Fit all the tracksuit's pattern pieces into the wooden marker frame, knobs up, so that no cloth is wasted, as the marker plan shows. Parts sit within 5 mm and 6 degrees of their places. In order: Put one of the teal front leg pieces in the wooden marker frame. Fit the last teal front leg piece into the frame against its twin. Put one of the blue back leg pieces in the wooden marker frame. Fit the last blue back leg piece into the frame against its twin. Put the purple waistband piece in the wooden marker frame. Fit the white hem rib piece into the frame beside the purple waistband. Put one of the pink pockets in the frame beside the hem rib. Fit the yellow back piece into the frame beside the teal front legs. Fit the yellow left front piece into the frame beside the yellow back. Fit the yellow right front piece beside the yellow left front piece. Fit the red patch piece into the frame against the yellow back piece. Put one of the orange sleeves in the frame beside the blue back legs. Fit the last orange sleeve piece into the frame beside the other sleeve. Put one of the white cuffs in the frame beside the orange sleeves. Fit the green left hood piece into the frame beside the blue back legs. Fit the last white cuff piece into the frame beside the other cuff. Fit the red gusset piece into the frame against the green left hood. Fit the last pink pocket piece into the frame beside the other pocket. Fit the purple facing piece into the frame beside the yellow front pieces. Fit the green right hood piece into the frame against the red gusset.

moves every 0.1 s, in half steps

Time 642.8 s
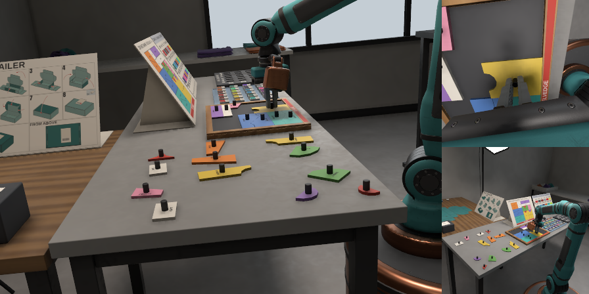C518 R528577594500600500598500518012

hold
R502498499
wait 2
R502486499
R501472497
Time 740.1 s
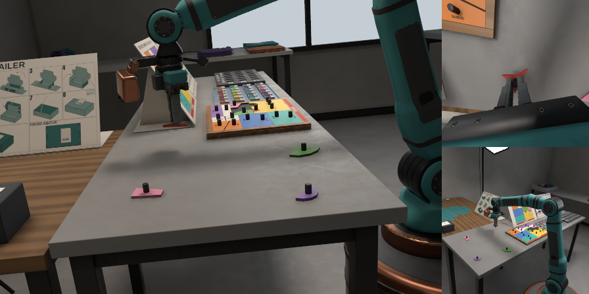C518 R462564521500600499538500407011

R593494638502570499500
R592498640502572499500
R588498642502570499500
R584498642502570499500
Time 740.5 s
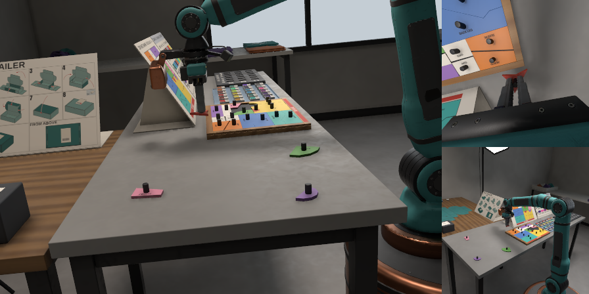C518 R477564545500600499496499400011

R579498642502570499500
R575498643502570499500
R573500647502570499500
R567498650502570499500
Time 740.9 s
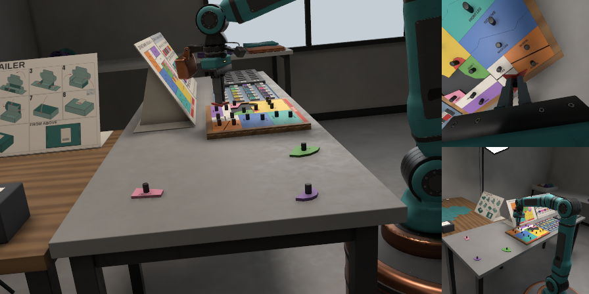C518 R489564570500600499456499410011

R562500648504568498500
R554502640504564498500
R544510614504552498500
R530518585502538499500
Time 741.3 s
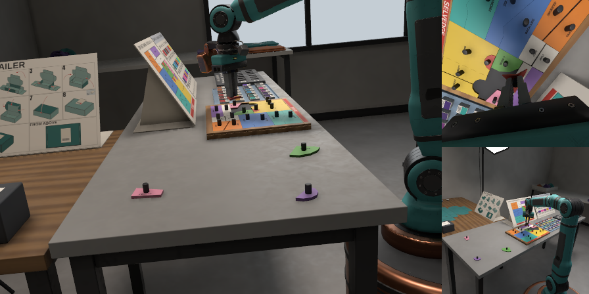C518 R498565593500600499427499432011

R517522549503522501500
R508524525
R503520507502504499500
R501516502
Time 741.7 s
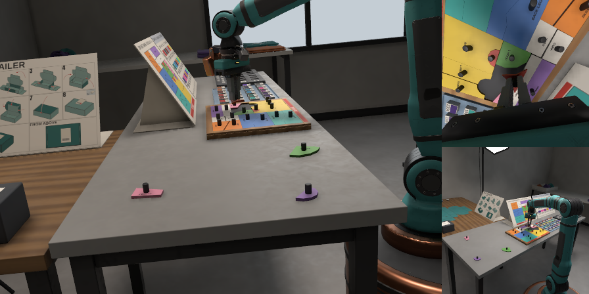C518 R499569597500600500422500437011

hold
R502504499
hold
hold
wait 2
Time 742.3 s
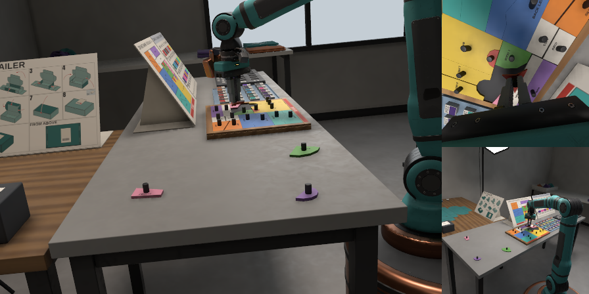C518 R499570597500600500422500438011

hold
R501498497
R500498496
hold
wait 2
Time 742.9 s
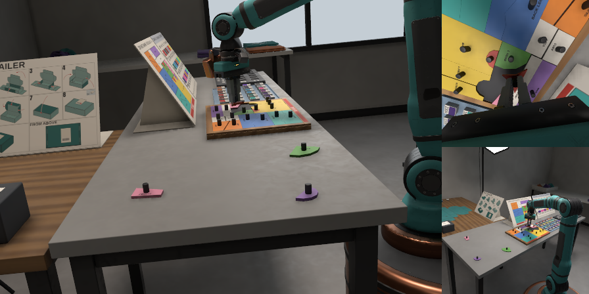C518 R499570597500600500422500438011

R503508496501500502505
R505516496
R505524496
R502524499
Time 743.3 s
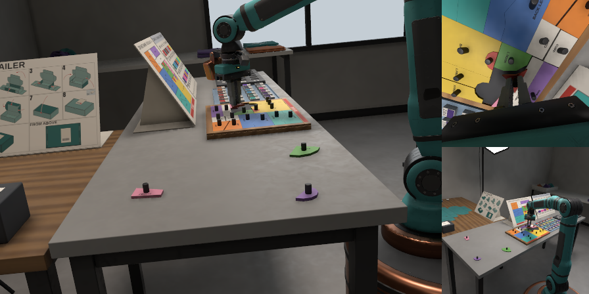C518 R499573597500600500422500438011

R500522500
R501516497
R499512494
R497508490
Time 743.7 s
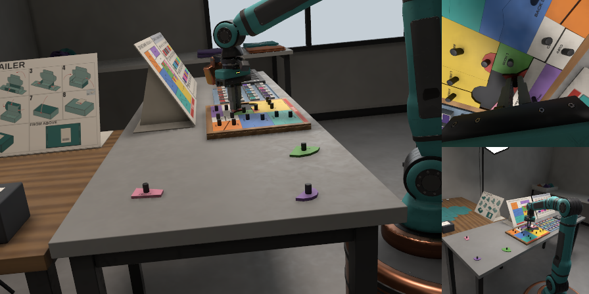C518 R499576596500600500422500438011

R497506490
R499504494
hold
hold
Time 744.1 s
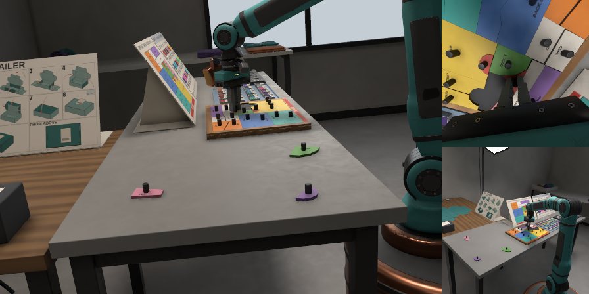C518 R499577596500600501422500438011

R501500497498500501511
hold
hold
hold
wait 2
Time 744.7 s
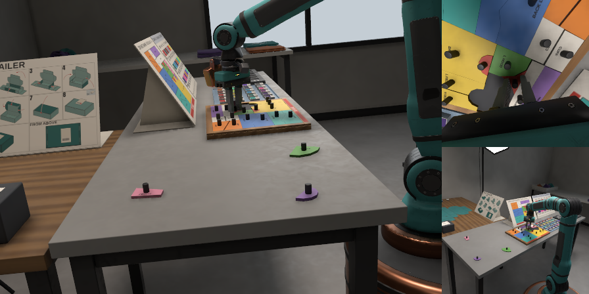C518 R498577595499600500422499438022

R502484499
R501470497
R499454489
R495446476500502500500
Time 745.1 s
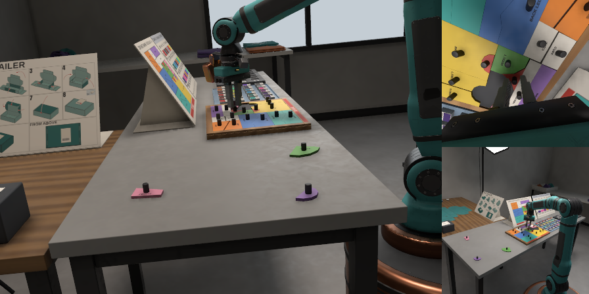C518 R498573595499600500422499438022

R483450446500508500500
R472460414500512500500
R461478381500516500500
R455490360500518500500
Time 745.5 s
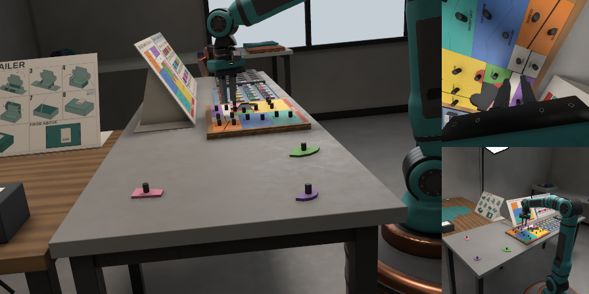C518 R493567579499600500417500444022

R450496349500520500500
R449498343500522500500
R449498343498522501500
R449498343498522501500
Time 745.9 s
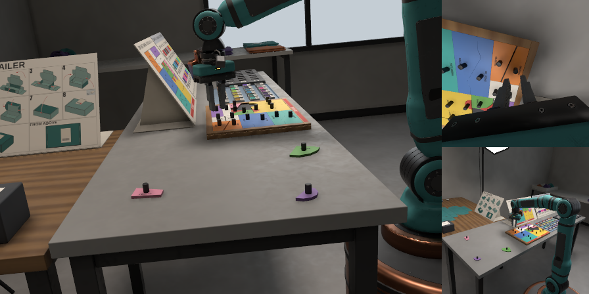C518 R484566553500600501411500455022

R448498345497520499500
R447498343497520499500
R449500343498522501500
R449500343498522501500
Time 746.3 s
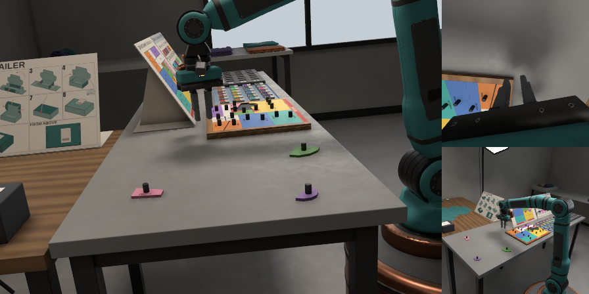C518 R475567526500600501406500466022

R450498344498522501500
R448498345498520501500
R447498343498520501500
R447498343498522501500
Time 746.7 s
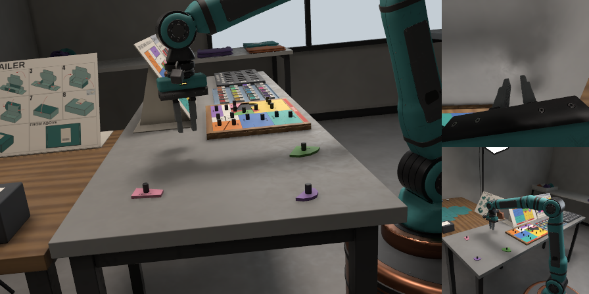C518 R467566499500600501402500478022

R448500345498522501500
R448500345498522501500
R448500345498520501500
R447502348498520501500
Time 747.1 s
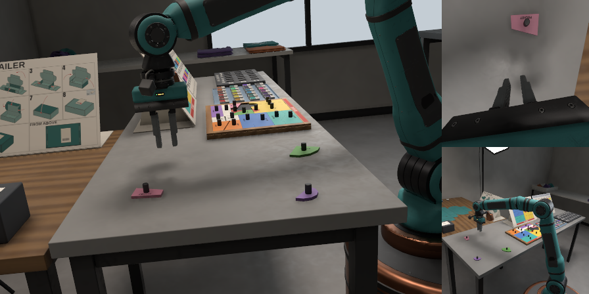C518 R458567472500600501400500491022

R452510359497520499500
R457520374497518499500
R468526406498514501500
R479526437498508501500
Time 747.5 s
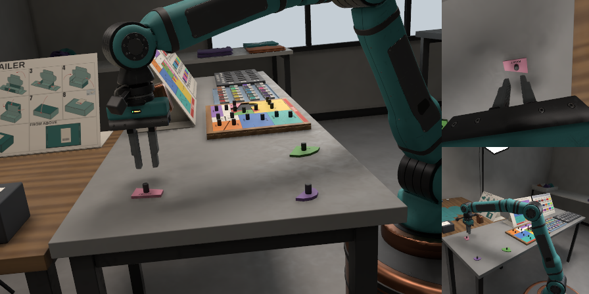C518 R451570451500600501400500501022

R490522469
R497516488
R501512497
hold
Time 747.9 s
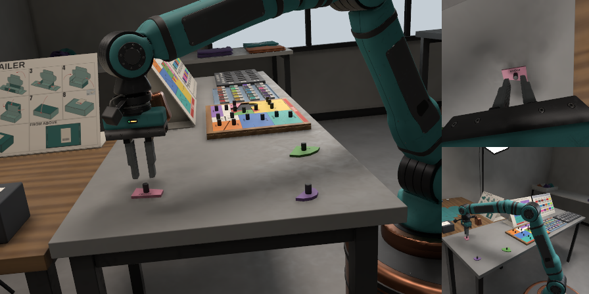C518 R450574449500600501400500502022

hold
R501498502
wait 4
R504496503
hold
hold
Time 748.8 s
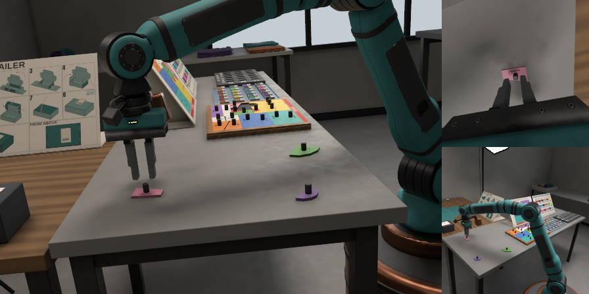C518 R450574449500600500400500502022

R502496504
hold
hold
hold
R502506499
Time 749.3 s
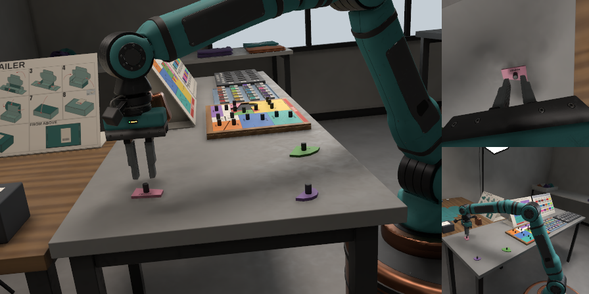C518 R450574449500600500400500502022

R500518500
R500528500
R501530502
R503524501
